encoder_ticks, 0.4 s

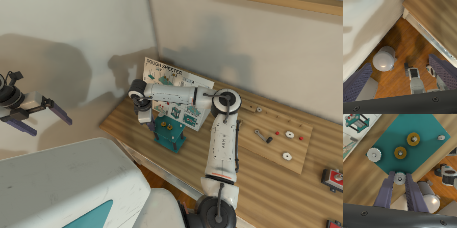R joints 102 34 -96 95 -80 90 165, 479 -145 176, 0 0 -100, -97 25 0, 24. L joints 131 31 -114 73 123 -99 37, 509 222 348, 0 0 -100, 0 -100 0, 128. Torso joints 392. Base. Camera 44 -180 890, 54 -8 -84, -30 -95 -10
3208,2431,960,3123,1137,3075,3922,24,3534,2404,749,2880,3444,920,2470,128,392,0,0,2048

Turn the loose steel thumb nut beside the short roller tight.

3208,2431,960,3123,1137,3075,3924,39,3534,2404,749,2880,3444,920,2470,128,392,0,0,2048
